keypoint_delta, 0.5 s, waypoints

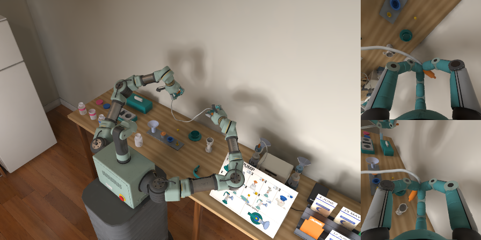R 211 1072 1290, -25 29 92, 97 5 25, 0, tips 0 -11 133, 6 4 133, -4 4 134. L -7 1073 1437, 27 90 33, -61 -10 78, 0, tips 0 12 132, 2 -2 132, -7 -6 131. Base. Camera 1468, 1 67 75, 100 -1 0

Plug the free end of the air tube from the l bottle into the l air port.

R501500499496500499505500501t500513491i483490485m517489484 L501500499492498510508501489t500482486i478513476m521513479 B487361510
